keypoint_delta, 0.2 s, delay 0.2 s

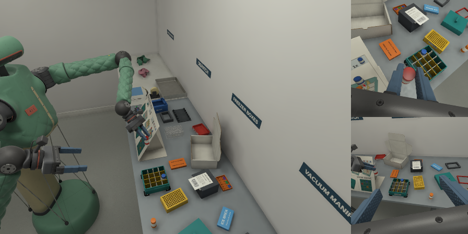R -355 586 544, 80 43 41, 51 -13 -85, 110. L -170 803 918, 61 71 -35, -49 0 -87, 23. Base. Camera 1042, 0 59 81, 100 0 0

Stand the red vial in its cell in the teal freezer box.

R500500500500501500500500500 L537555423513499516499500501 B500500500
